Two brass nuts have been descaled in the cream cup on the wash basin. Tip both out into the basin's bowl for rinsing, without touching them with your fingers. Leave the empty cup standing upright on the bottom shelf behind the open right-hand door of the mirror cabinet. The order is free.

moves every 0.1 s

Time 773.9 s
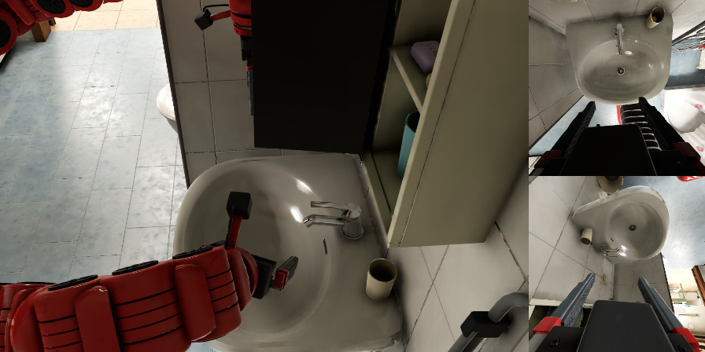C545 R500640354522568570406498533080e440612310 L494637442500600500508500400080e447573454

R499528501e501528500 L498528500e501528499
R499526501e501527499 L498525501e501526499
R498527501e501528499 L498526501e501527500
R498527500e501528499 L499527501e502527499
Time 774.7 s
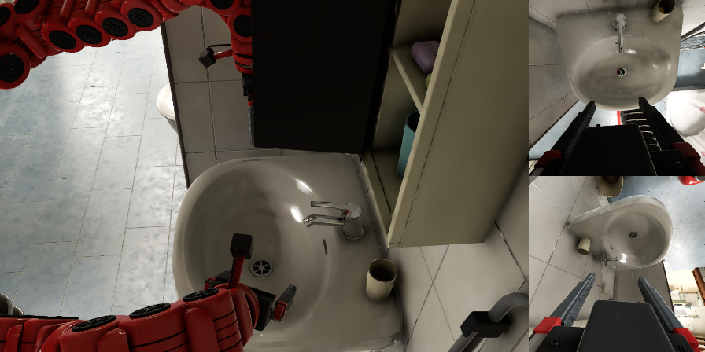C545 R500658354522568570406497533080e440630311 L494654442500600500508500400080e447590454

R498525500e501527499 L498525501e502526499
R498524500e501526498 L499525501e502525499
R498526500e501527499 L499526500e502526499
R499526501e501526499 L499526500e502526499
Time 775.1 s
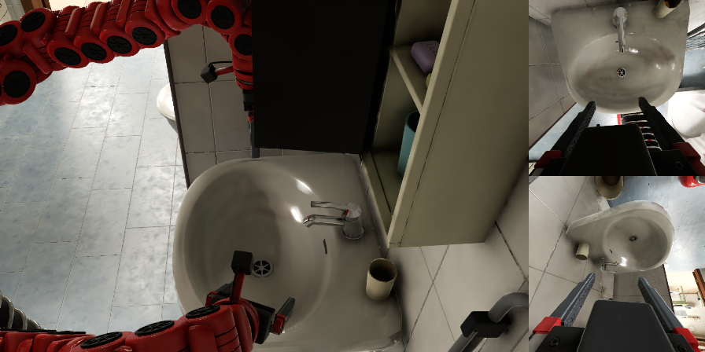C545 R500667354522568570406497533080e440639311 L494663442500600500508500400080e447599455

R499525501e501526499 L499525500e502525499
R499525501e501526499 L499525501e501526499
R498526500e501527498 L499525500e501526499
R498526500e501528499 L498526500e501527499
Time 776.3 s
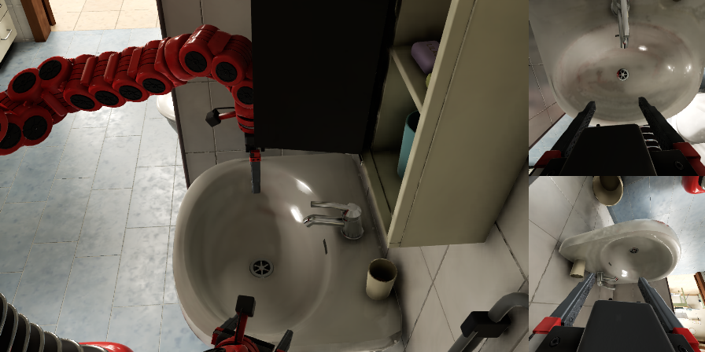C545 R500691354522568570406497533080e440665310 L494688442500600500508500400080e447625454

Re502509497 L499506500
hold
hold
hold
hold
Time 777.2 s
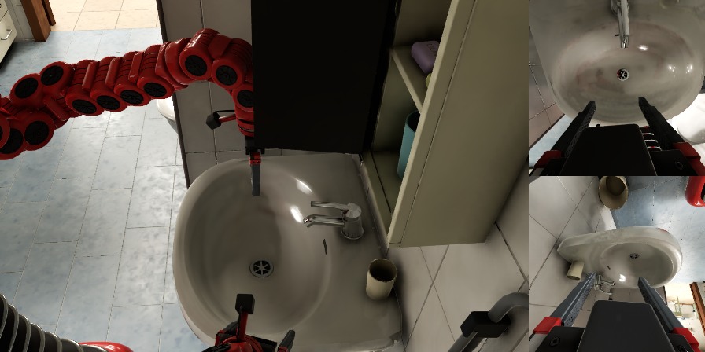C545 R501696356522571567403506525080e441667312 L494689442500600500508500400080e447627454

R510519508485486487500e509503524
R510519508485486486500e508504526
R511518508485486486500e507505528
R511518507485486486500e507506528
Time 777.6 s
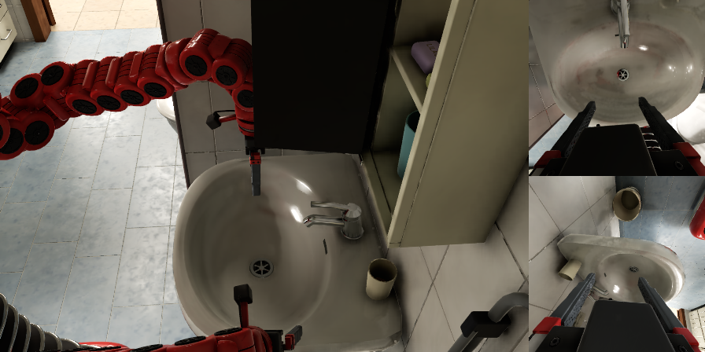C545 R505703358524578558403524507080e444668320 L494689442500600500508500400080e447627454

R513517507484486486500e507504528
R514516506484486486500e508505528
R515514506484486486500e508506529
R515513506484486486500e508507530
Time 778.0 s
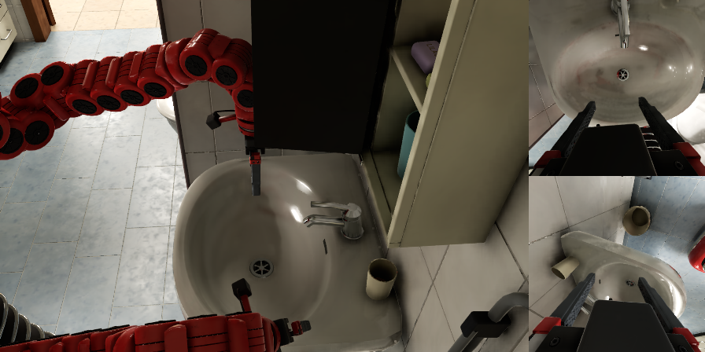C545 R510708360528583549409538487080e446670329 L494689442500600500508500400080e447627454

R516512507485486486500e508510530
R516512506484486486500e510510530
R517510507485486486500e508512529
R518509507484486486500e506509527
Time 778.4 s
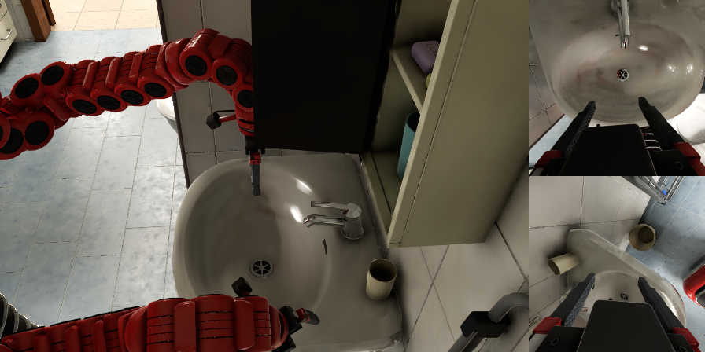C545 R515712362534585540419548466080e448673339 L494689442500600500508500400080e447627454

R518508508485486486500e503507523
R519507508484486486500e502505522
R519506509485486486500e503507521
R519505509484486486500e503508522
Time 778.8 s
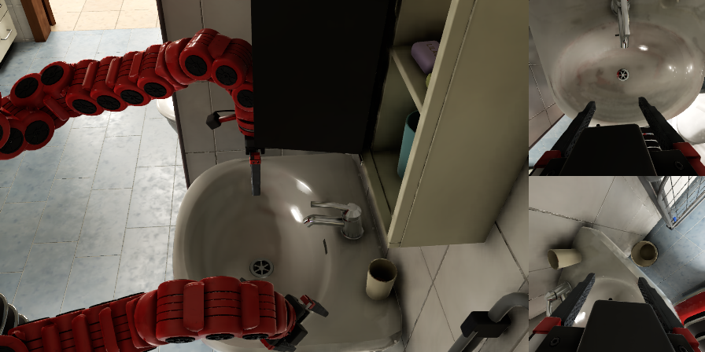C545 R522714365541586532434552445080e449675346 L494689442500600500508500400080e447627454

R520503510485486486500e503510521
R520502511485486486500
R520501512485486486500
R520500513485486486500
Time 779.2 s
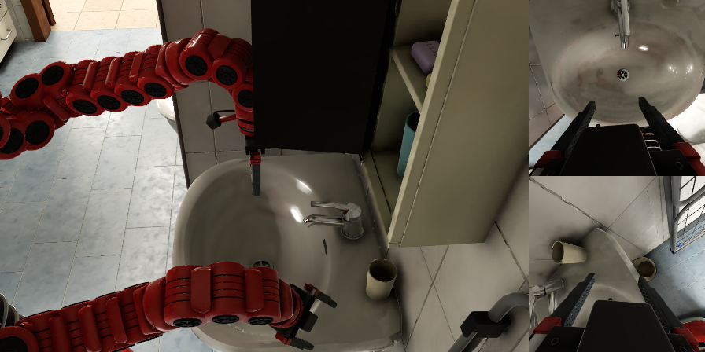C545 R528715368548584526450550430080e449677352 L494689442500600500508500400080e447627454

R520498515485486485500
R519497515485486485500
R519496516485486485500
R518495517485486486500
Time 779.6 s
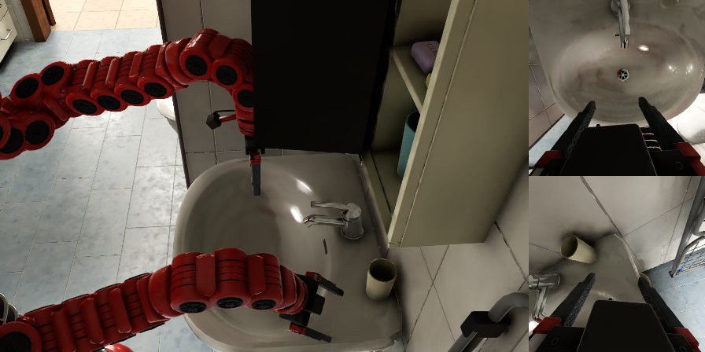C545 R535715374558579520473542414080e449679358 L494689442500600500508500400080e447627454

R518493518485486486500
R518493519485486486500
R517492520486485485500
R516493521486485485500e500510513
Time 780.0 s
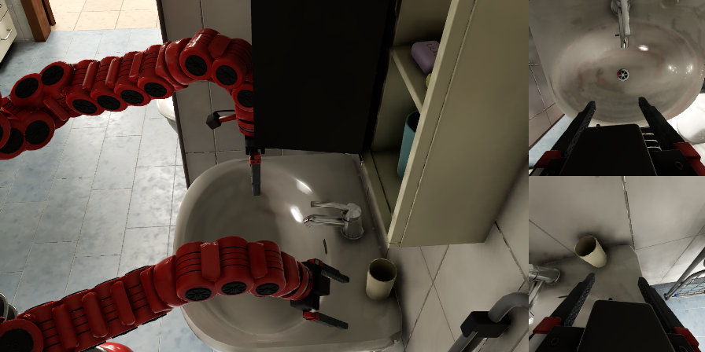C545 R541713380567572518493530405080e448680362 L494689442500600500508500400080e447627454

R516491522486485485500e499510513
R515491524485486485500
R514489526485486485500
R512490526486486486500
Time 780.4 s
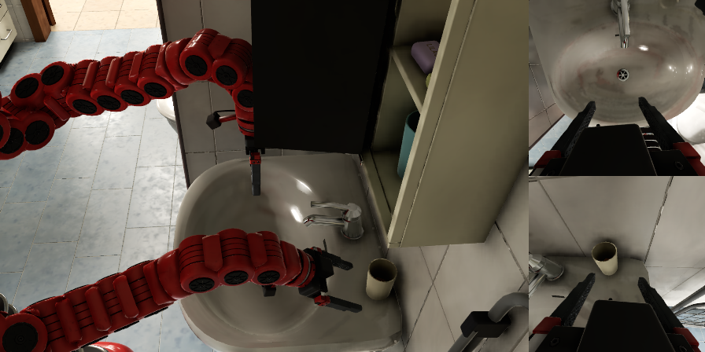C545 R546711388575564518513513402080e448682367 L494689442500600500508500400080e447627454

R511490523488488487500
R508492520490490490500
R504495513494493493500
R501497507
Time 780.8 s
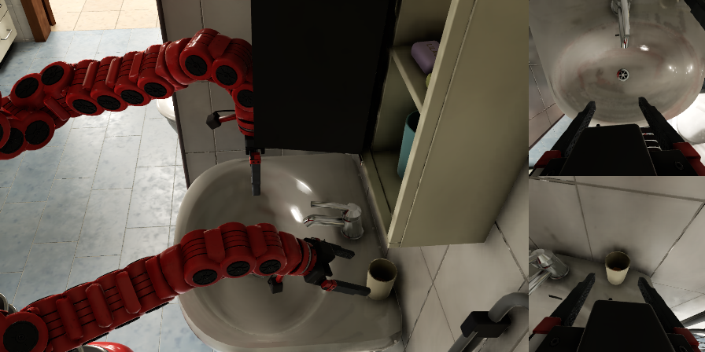C545 R549709394579558520524500403080e447682369 L494689442500600500508500400080e447627454

hold
R499498500500500499500
R499498500
R499498500
hold
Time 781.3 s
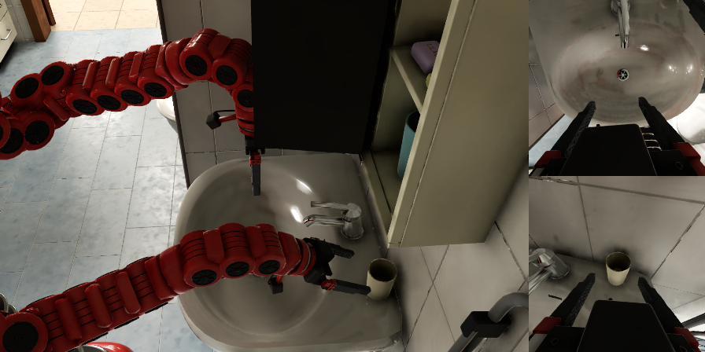C545 R549709394580557520525500403080e447683369 L494689442500600500508500400080e447627454

hold
hold
R498497499
hold
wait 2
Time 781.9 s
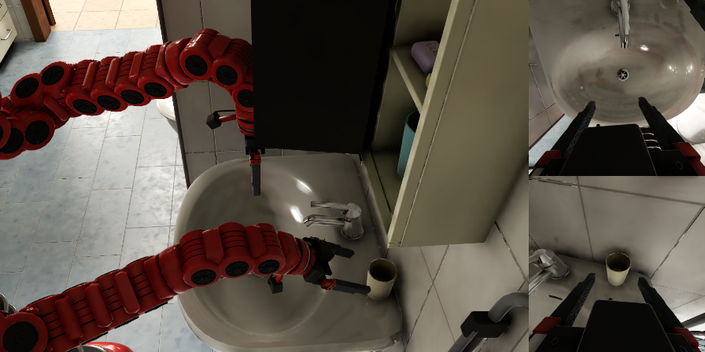C545 R548708394580557520524500403080e447683369 L494689442500600500508500400080e447627454

hold
R507506501
R516514503
R526524504
R530530504
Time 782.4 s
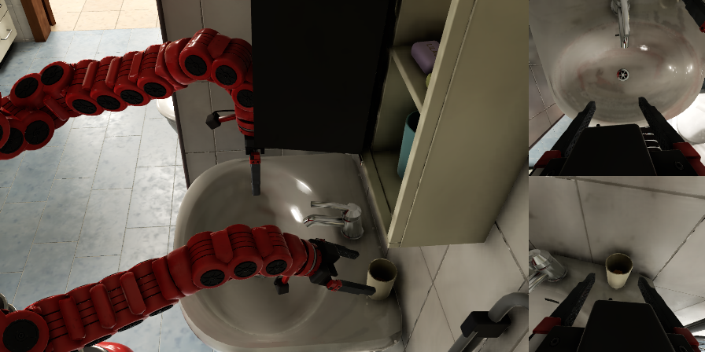C545 R553712395580557520524500403080e451682367 L494689442500600500508500400080e447627454

R531528504500499500500
R528524503
R522517501
R515511499501501501460
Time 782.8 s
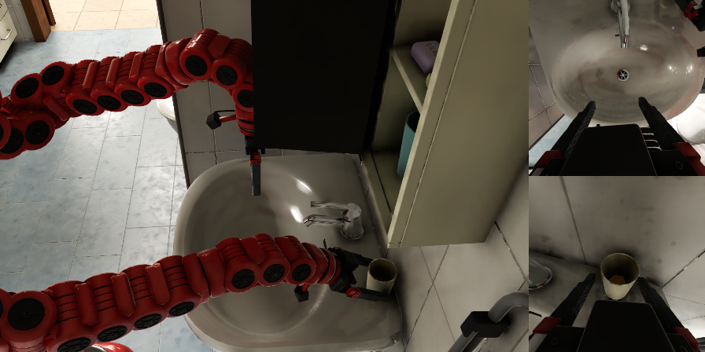C545 R563721398580557520526499403080e462676365 L494689442500600500508500400080e447627454

R507504498501501501460
R502500498501501501460
R499498499501500500460
R498499499500500500460
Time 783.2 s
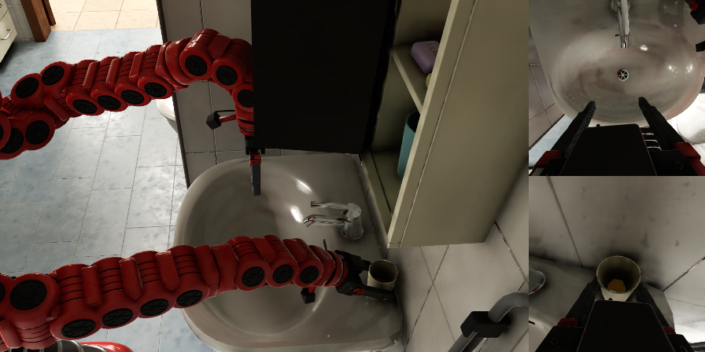C545 R565722397579558520525500403055e465671366 L494689442500600500508500400080e447627454

R498499499500500500490
R498497499500500500490
R497490499500500500490
R494481499e497491495
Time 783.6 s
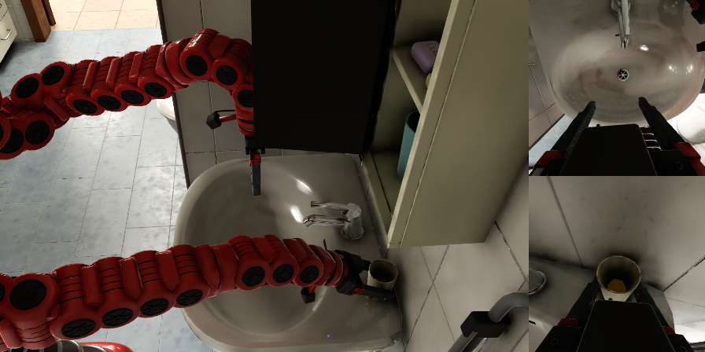C545 R565722397579558520525500403055e465671366 L494690442500600500508500400080e447627454

R486471497
R477465495
R479471495
R485482497
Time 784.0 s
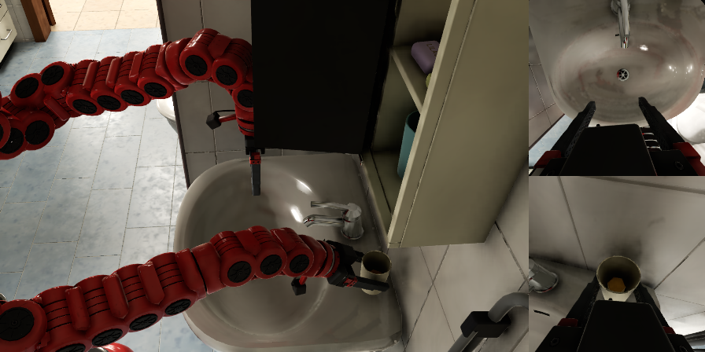C545 R559712396579557520524500403055e460671362 L494689442500600500508500400080e447627454

hold
hold
R499499499 L499499499
hold
